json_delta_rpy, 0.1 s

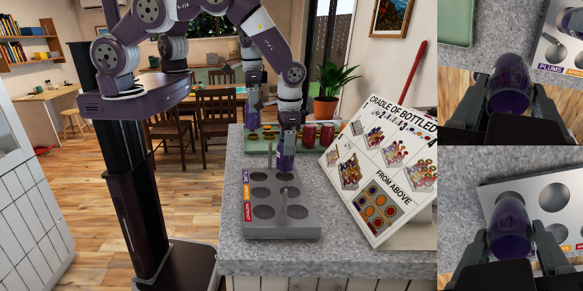R 533 -106 151, -1 1 -100, 19 -98 -1, 57. L 417 0 249, 1 0 -100, 19 -98 0, 57. Base. Camera 512 -791 480, -25 87 -43, 97 25 -6

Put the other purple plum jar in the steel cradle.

{"right": {"position": {"x": 0.2, "y": -0.2, "z": -7.5}, "grip": 0.50}, "left": {"grip": 0.51}}
